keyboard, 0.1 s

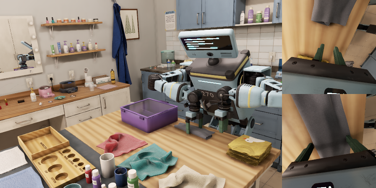R 289 604 1259, -2 100 -2, 78 3 62, 108. L 421 557 1132, -1 100 0, 77 1 64, 32. Base. Camera 619, -2 27 96, 100 7 0

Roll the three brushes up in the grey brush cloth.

-
